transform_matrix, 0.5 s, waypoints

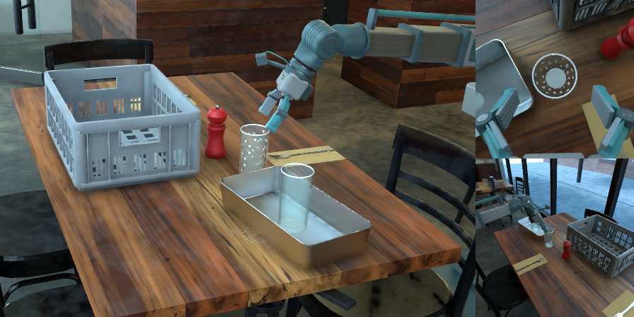R 864 23 155, 48 -14 -87, -29 -96 -1, 96. Base. Camera 1562 1409 747, -38 -83 -41, -92 39 5
matrix: 0.831 -0.290 0.475 0.864 -0.255 -0.957 -0.137 0.023 0.495 -0.007 -0.869 0.155; gripper: 0.096
base: 0.000 0.000 0.000

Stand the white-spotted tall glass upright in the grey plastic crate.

matrix: 0.830 -0.292 0.475 0.893 -0.255 -0.956 -0.141 0.013 0.496 -0.004 -0.868 0.089
